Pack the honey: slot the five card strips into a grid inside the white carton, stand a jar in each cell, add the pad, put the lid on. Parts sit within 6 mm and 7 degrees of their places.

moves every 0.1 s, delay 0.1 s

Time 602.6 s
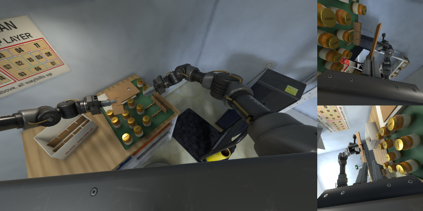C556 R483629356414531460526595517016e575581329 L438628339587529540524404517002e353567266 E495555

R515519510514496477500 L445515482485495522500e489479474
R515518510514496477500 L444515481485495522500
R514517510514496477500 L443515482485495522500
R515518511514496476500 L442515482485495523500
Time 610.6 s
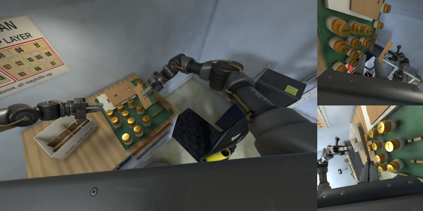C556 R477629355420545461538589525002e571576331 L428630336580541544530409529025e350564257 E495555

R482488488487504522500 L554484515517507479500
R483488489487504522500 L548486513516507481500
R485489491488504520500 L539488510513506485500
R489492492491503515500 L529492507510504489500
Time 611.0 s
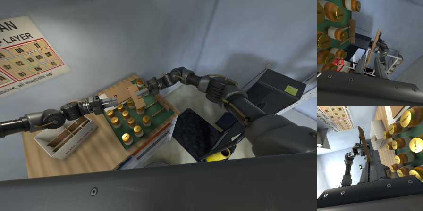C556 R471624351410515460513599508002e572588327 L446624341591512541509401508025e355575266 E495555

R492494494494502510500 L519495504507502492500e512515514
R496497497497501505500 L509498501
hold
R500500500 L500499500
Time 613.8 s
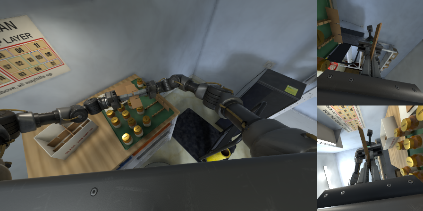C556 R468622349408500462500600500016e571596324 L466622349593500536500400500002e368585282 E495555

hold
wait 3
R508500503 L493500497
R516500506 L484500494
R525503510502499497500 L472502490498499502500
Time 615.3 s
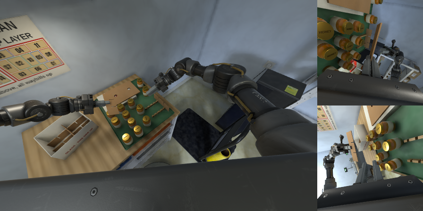C556 R488634361424553462545584530016e572570332 L426632339577550539540414531002e350561261 E495555

R519518514514495476500 L449514489485495523500e497477497
R519517513514495476500 L448514489485494523500e499481500
R518516514514496477500 L448514489485494522500e503483505
R519517514514496477500 L447514488485495522500
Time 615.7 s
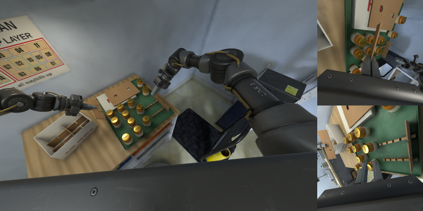C556 R497642367450582472567557548016e563560334 L403638334553579530561439551002e350552259 E495555

R519515514514496477500 L448512489485495522500
R520516515514496476500 L447512489485495523500
R519518515514496478500 L449511489486495522500
R516525512512497481500 L454510490487495520500
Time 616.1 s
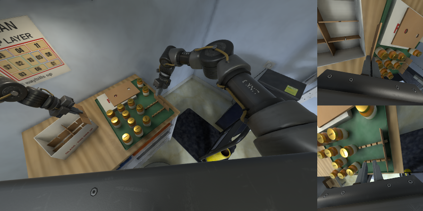C556 R505649373482598489577521561016e550556332 L381643329524596514570473566002e352548266 E495555

R512530508509498485500 L462508492489496517500
R506528504505499491500e479525491 L473505494492497513500
R502521501e488523494 L484503496495498508500
R501513499 L492501498e502503504
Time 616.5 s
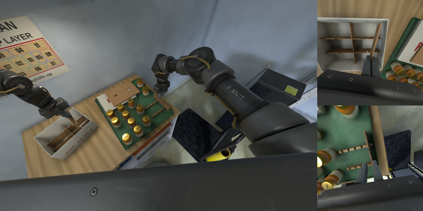C556 R509659376499600500577501564016e543562330 L367646325504600502570496572002e355547271 E495555

hold
hold
hold
hold
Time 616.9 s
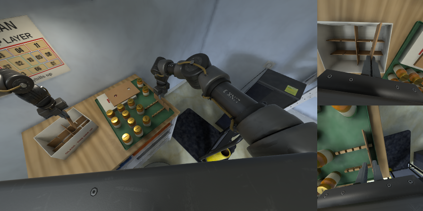C556 R510662376500600500577500564016e541566329 L365646325500600500569500572002e355548272 E495555

hold
hold
L500506501
L500513501499500500500
L499518501498499499500
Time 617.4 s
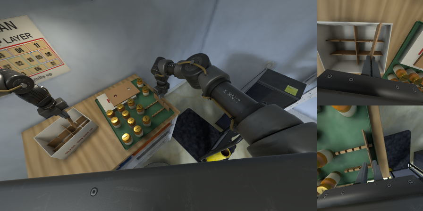C556 R509662376500600500577500564016e541565329 L365647325501600500569499572002e355548272 E495555

L499519501499497499500
L500519500500492500500
L500518500500488500500
L500518500500487500500
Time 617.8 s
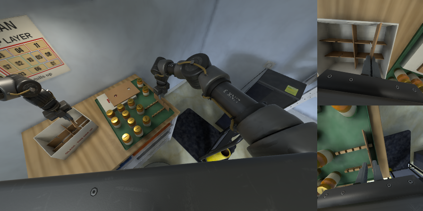C556 R510662376500600500577500564016e541565329 L365656325502600498563500578002e357554276 E495555

R500501500 L500518500500490500500
R500507500 L501519500500494500500
R500514500 L500519500
R500520500 L500520500
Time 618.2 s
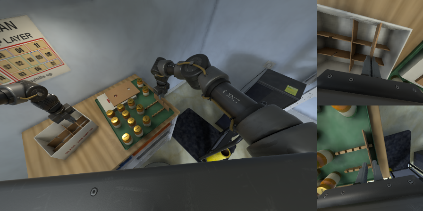C556 R510663376500600500577500564016e541567329 L365664325502600498553501585002e358558277 E495555

R500523500 L500519499
R500522499 L500518499
R500517499501500500484 L500516500
R501509500 L501512500
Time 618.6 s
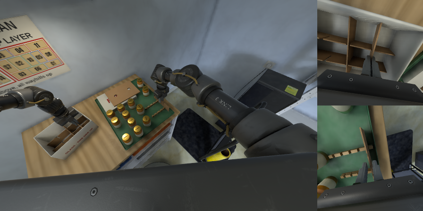C556 R510673376500600500577500564016e536576325 L364673325502600498553501585002e360564280 E495555

L501508500
R500500500 L500504500
hold
hold
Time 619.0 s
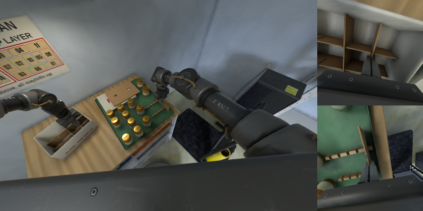C556 R509674376500600500577500564002e535577325 L364676325502600499553500585002e360565280 E495555

hold
hold
L500500499500500500514
hold
hold
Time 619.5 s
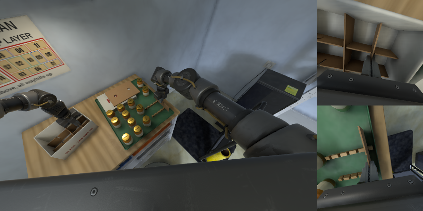C556 R509674376500600500577500564002e535577324 L364676325502600499553500585002e360565280 E495555

hold
hold
hold
L500500500
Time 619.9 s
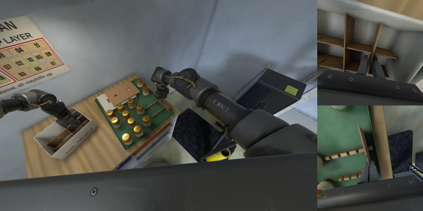C556 R509674376500600500577500564002e535577324 L364676325502600499553500585016e360565280 E495555

hold
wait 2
R501492500 L501491500
R500483500 L501481500
R500469500 L500467500e493478493
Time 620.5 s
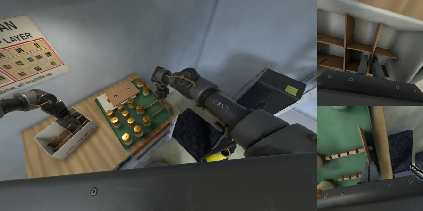C556 R510672376500600500577500564002e538573326 L365674325502600499553500585016e360563278 E495555

R501459499499500500500 L501457500500500499500e492473490
R499450499498500502500 L507450502502501497500e490472484
R496450496497500504500 L516451503505502494509
R490453492494502509500 L527459506509504490500
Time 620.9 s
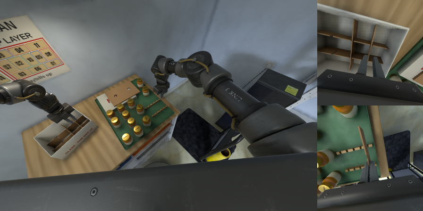C556 R509657376499600500577501564002e543562330 L366658326504600500553498585016e356554275 E495555

R484460488490503514500 L537470509512506486500
R479474485488503519500 L546480511514507483500
R476485484487503522500 L551485512516507480500
R474490484486504523500 L553487512517508479500
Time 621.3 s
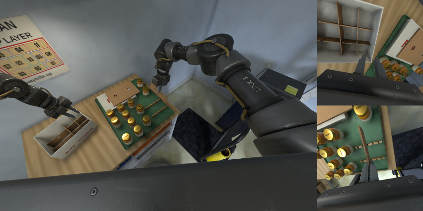C556 R502639371476596486576527559002e557553334 L383643330526595518557470576025e350552262 E495555

R475490483486504523500 L552487512518508479500e494509483
R475489483486504523500 L552486512518508479500
R475489484486504523500 L552485511518508479500
R475490484485504523500 L553485510518508479500
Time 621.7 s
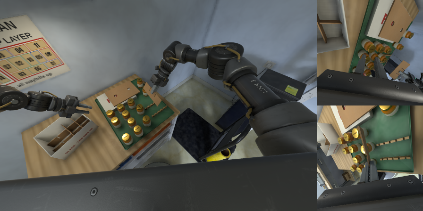C556 R491635364446579471564561546002e565562334 L405637335555576535551436558025e349557257 E495555

R476489485486504523500 L551485510518508479500
R477488485486504524500 L552484510518508479500
R478488485486504523500 L550484509518507479500
R478488485486504523500 L550484508518507479500e511526519
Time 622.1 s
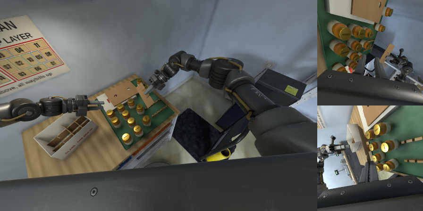C556 R480630357422549461541587527002e571576331 L427630339578546543533412533025e351566260 E495555

R478487486486505523500 L548485507518507480500e516529525
R480488487487504522500 L544486506516507482500e517531523
R482489489489504520500 L537489505513506484500e518531520
R486492491491503515500 L526492504510504488500
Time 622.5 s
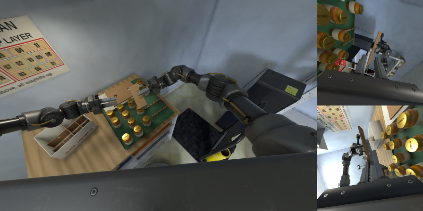C556 R472625352410518459516598510002e571588327 L445625342590516541512401511025e356574267 E495555

R491495493494502510500 L517495502507502492500
R496497496497501505500 L508497500
hold
R500500500
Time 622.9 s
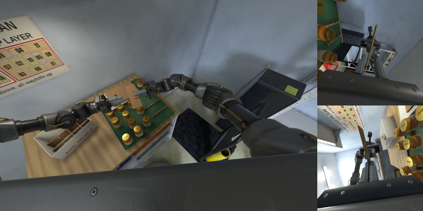C556 R468622349408500461500600500002e570596323 L453622343592500539500400500025e360582272 E495555

hold
hold
L501500500
L502500500
L508500503
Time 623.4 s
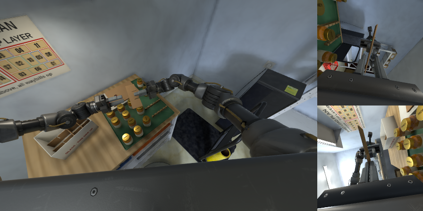C556 R468622349408500461500600500002e570596323 L453622343592500539500400500025e360582272 E495555

L514500507500501500500
L521500510500502500500
L525500512500502500500
L523500511
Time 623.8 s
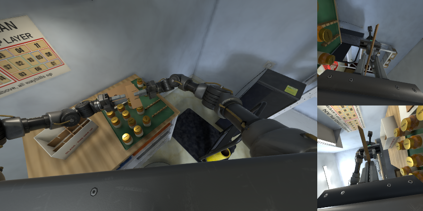C556 R468622349408500461500600500002e570596324 L458622346593500537500400500025e363584276 E495555

L517500508500501501500
L509500503
hold
L500500500
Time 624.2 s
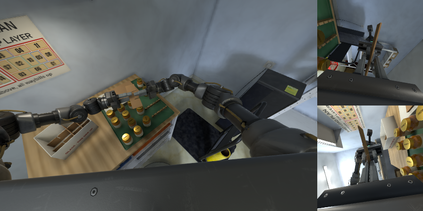C556 R468622349408500461500600500002e570596323 L466623349593501536501400500025e367585281 E495555

L500499500500500500475
hold
L500500500
hold
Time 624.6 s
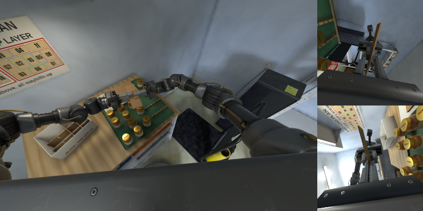C556 R468622349408500461500600500002e570596323 L466622349593501536501400500019e367585281 E495555

hold
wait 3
R500500500500500500520
hold
hold
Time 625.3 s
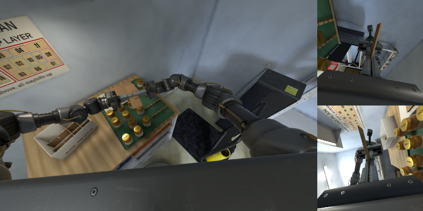C556 R468622349408500461500600500002e570596323 L466623349593501536501400500002e367585281 E495555

hold
hold
hold
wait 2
R507500503 L493500497
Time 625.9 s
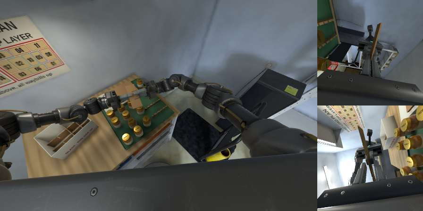C556 R468622349408500461500600500022e570596324 L466623349593501536501400500002e367585281 E495555

R516500506500500499500 L483500493
R528500507501500497500 L470501488499499502500
R536501506502501494500 L460503483496499505500e477478477
R540504499503502487500 L453508480493498511500
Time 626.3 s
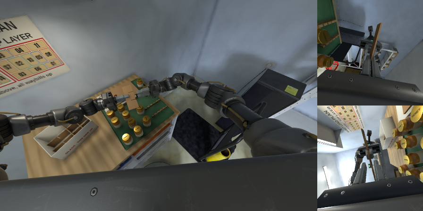C556 R474623351408502462502600500022e574595324 L459623346593502536502400501002e363583276 E495555

R540506492504503480500 L452511479490496516500
R541506488506504477500 L450513478488495518500
R542507487506504476500 L449513478487496519500
R542507487506503475500 L448514478487496519500
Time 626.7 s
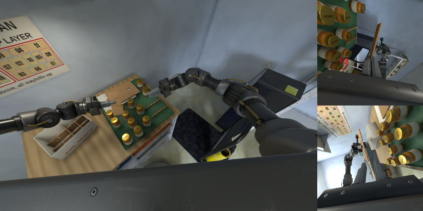C556 R492625349410528467528596506022e595590322 L438627337588526540522404515002e352570263 E495555

R543507488506503474500 L446514478487495520500
R543507487506503475500 L446514478487495520500
R544506487506504475500 L446513477487496520500
R544506487506504475500 L446513477487496520500
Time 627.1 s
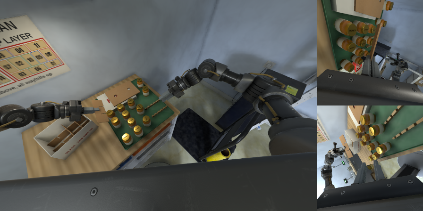C556 R513628343428565477565575512022e613577320 L412634327571560537548420537002e346558246 E495555

R544506487505503475500 L447513477487495519500
R544505487505503474500e507469503 L446513477487495519500
R545504488506504474500e504461505 L444512477486495520500
R546504487506504474500e500457506 L444512477486495520500
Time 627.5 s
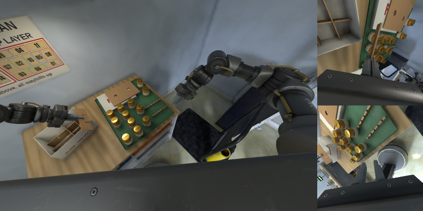C556 R532631338456589488588545513022e617564320 L389639316549582528563444554002e345555240 E495555

R546504487505503475500e496458506 L445511476487495520500
R542502489505503477500e491460506 L444511476487495520500e499494503
R535501491504503480500e487465507 L445510476487496520500
R525501493502502485500e488474506 L451508480488496518500
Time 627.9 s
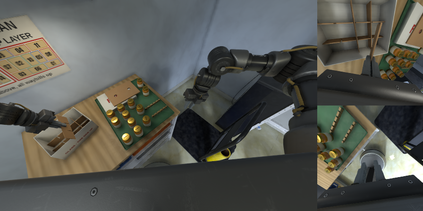C556 R550632333488599498599512510022e615548322 L366644306522596514570474566002e345553240 E495555

R516501495501501490500e489484505 L458507482490496516500
R508500497e494492502 L469505487493497512500
R503500499 L480503492495498508500
L491501496
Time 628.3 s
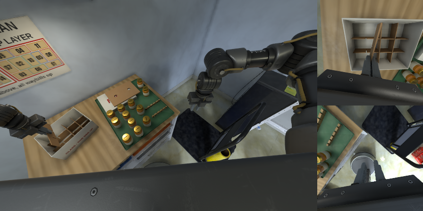C556 R556632331500600500600500509022e613544323 L350647299502600502569497572002e346553242 E495555

L497499500499500502500
hold
hold
hold
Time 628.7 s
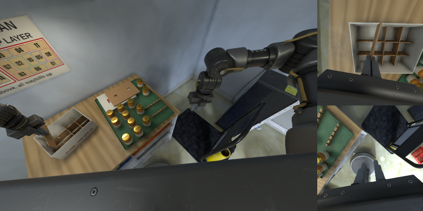C556 R556632331500600500600500509022e613544323 L348646298500600500569500572002e345553243 E495555

R500500500 L500506500499500499500
L500513500
L499517501499499498500
L499519500499497498500
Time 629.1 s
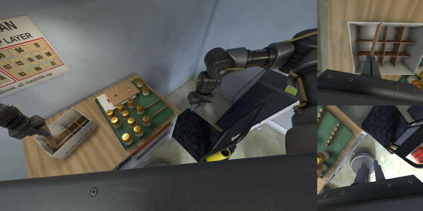C556 R556632331500600500600500509022e613544323 L348650298501600499569500572002e346554246 E495555

L500518500499493499500
L500517500500488500500
L500518500500487500500
L500518500500489500500
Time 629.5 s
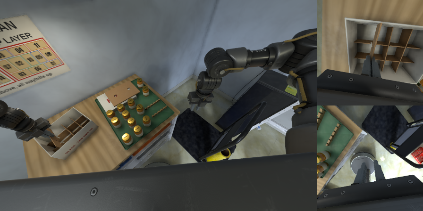C556 R556632331500600500600500509022e613544323 L348658298503600498559500581002e347556249 E495555

L500519500500494500500
L500520500
L501520500
L500519500
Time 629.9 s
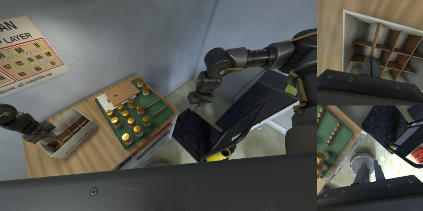C556 R556632331500600500600500509022e613544323 L348666298503600498553500585002e347559251 E495555

L500518500
L500516500
L500512500
L500508500
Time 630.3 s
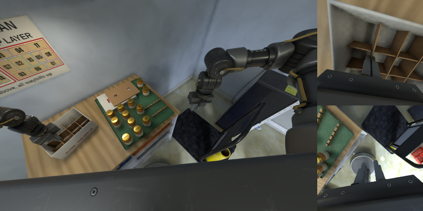C556 R556632331500600500600500509022e613544323 L348674298503600498553500585002e349563255 E495555

L500504500
hold
hold
hold
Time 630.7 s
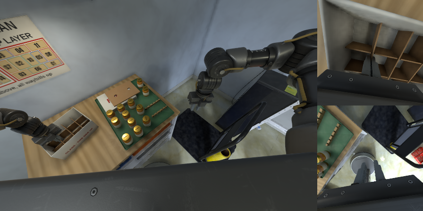C556 R556632331500600500600500509022e613544323 L348676299503600498553500585002e349563256 E495555

L500501500500500500514
hold
hold
hold
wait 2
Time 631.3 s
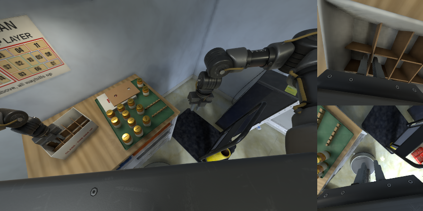C556 R556632331500600500600500509022e613544323 L348676298503600498553500585016e349563256 E495555

hold
hold
L500492500
L500482500
L501468500e495484489
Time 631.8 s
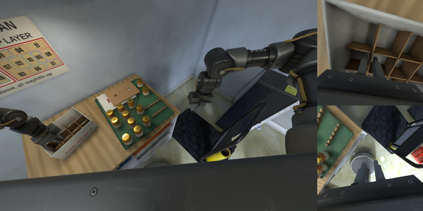C556 R556632331500600500600500509022e613544323 L348672298503600498553500585016e348562254 E495555

L502457501e495480485
L510456506500502500500
L519462512500504500540
L531475520500507500540
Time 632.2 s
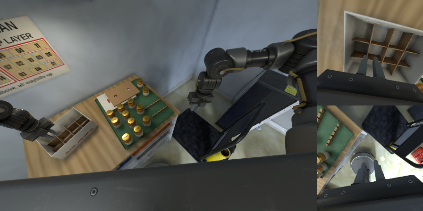C556 R556632331500600500600500509022e613544323 L351657301503600499555500584016e347556250 E495555

L539487527499509500540
L544496531499509500540
L546500532500509500540e515497541
L546501531501510500540
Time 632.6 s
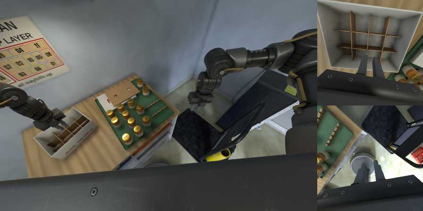C556 R556632331500600500600500509022e613544323 L370652313502600498566500575016e351553264 E495555

L545500530501510500540
L546501530500510500532
L546501531500510500500
L545501531500510500500
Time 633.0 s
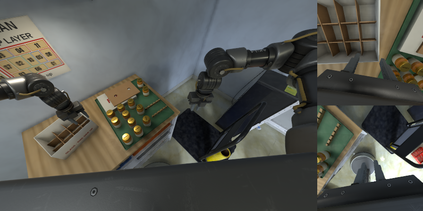C556 R556632331500600500600500509022e613544323 L387652325501600498575500566062e358554278 E495555

L546501531501510500500e531499540
L546501531501510500500
L545500530501510500500
L546500530501510500500
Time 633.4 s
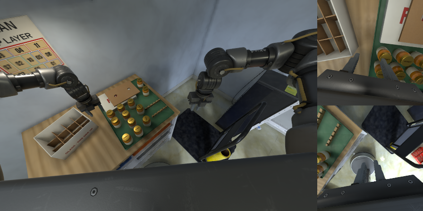C556 R556632331500600500600500509022e613544323 L409653340501600499585500552062e375554299 E495555

L545501531501510500500
L544501531500510500500
L546501531500510500500
L546501531501510500500
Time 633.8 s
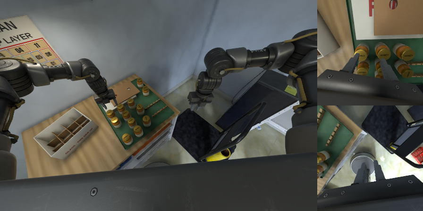C556 R556632331500600500600500509022e613544323 L428653353501600499592500539062e394556312 E495555

L545501530501509500500
L542500528501509501500
L537500525501508501500
L528500519501506500500
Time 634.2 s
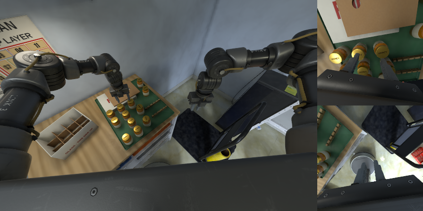C556 R556632331500600500600500509022e612544323 L444654364500600499596500528062e410557319 E495555

L518500512501504500500
L508500506
hold
hold
